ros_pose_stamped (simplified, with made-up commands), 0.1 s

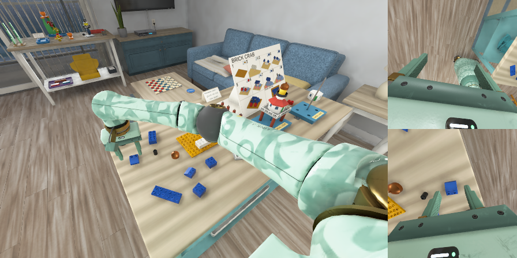R 609 -57 832, 1 0 -100, 22 98 0, 54. L 534 382 1063, 0 0 -100, 0 -100 0, 110. Base. Camera 179 -46 1279, 62 -41 -67, -56 -83 0
right_pose: {position: {x: 0.6090, y: -0.0566, z: 0.8319}, orientation: {x: 0.110, y: 0.994, z: -0.002, w: 0.003}}
right_gripper: {position: 0.0543}
left_pose: {position: {x: 0.5336, y: 0.3823, z: 1.0627}, orientation: {x: 1.000, y: 0.000, z: 0.000, w: 0.001}}
left_gripper: {position: 0.1100}
base: {forward: 0.0000, left: 0.0000, turn_left: 0.000}

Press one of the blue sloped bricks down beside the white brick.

right_pose: {position: {x: 0.6127, y: -0.0614, z: 0.8156}, orientation: {x: 0.133, y: 0.991, z: -0.002, w: 0.002}}
left_pose: {position: {x: 0.5337, y: 0.3823, z: 1.0626}, orientation: {x: 1.000, y: 0.000, z: 0.000, w: 0.001}}
